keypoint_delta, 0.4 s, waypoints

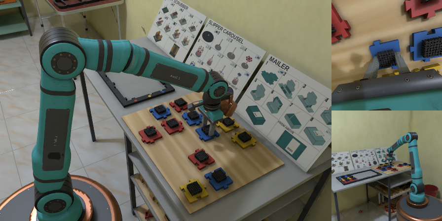R 192 857 925, 0 100 0, -47 0 88, 41. Camera 893, 1 63 77, 100 -2 0

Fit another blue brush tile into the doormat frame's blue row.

R470452549499501511499501488
